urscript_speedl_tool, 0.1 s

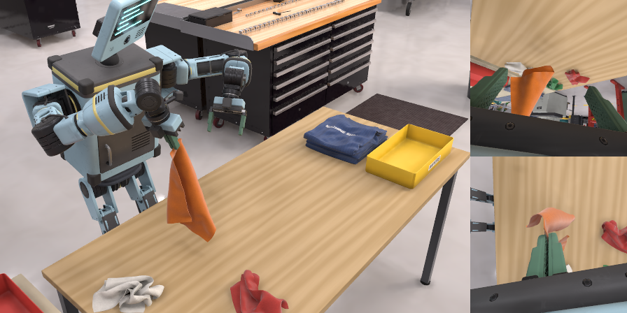R -201 713 1285, 23 93 30, 86 -5 -50, 3. L -57 834 1606, -18 76 -62, 97 1 -26, 110. Base. Camera 1138, -1 51 86, 100 2 0

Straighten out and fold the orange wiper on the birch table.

speedl(in_tool([0.104, 0.027, -0.095, -0.09, 0.28, 0.53]), a=5) # right
rq_move(243) # right
speedl(in_tool([0.030, 0.002, -0.007, 0.14, -0.30, 0.19]), a=5) # left
rq_move(0) # left
set_base([0.000, 0.000, 0.00])
